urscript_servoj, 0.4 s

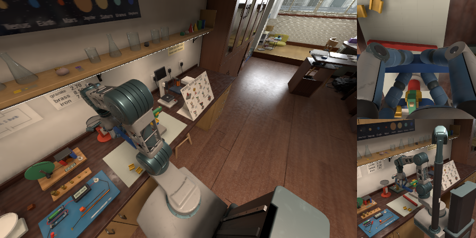R joints 0 -10 0 116 8 64 43, 535 23 223, 1 -6 -100, 76 -65 5, 24, tips 0 -20 155, 21 0 155, 0 23 157, -24 0 156. Torso joints 564. Base. Camera -5 104 777, 47 -51 -72, -74 -68 0
servoj([0.0079, -0.1768, 0.0043, 2.0249, 0.1443, 1.1108, 0.7528])
rq_move(217)
set_thumb([0.000, -0.020, 0.155])
set_index([0.021, 0.000, 0.155])
set_middle([0.000, 0.023, 0.157])
set_ring([-0.024, 0.000, 0.156])
set_torso([0.564])
set_base([0.000, 0.000, 0.0000])

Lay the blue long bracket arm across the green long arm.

servoj([0.1423, -0.1581, 0.0696, 1.8390, 0.3026, 1.2125, 0.4508])
rq_move(242)
set_thumb([0.000, 0.002, 0.143])
set_index([-0.011, 0.001, 0.134])
set_middle([-0.001, -0.016, 0.131])
set_ring([0.012, 0.001, 0.132])
set_base([0.000, 0.000, -0.0002])
